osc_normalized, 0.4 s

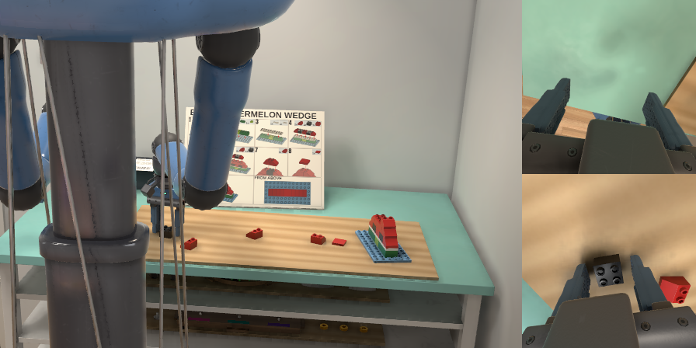R 513 -72 28, -1 0 -100, -33 -95 0, 53. L 508 194 112, 0 0 -100, 0 -100 0, 94. Base. Camera -1262 -209 767, 95 -5 -31, -4 -100 4

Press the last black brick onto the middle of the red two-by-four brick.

[-0.001, -0.003, 0.003, 0.004, -0.004, -0.004, 0.99, 0.000, 0.000, 0.000, 0.000, 0.000, 0.000, -1.00, 0.000, 0.000, 0.000]
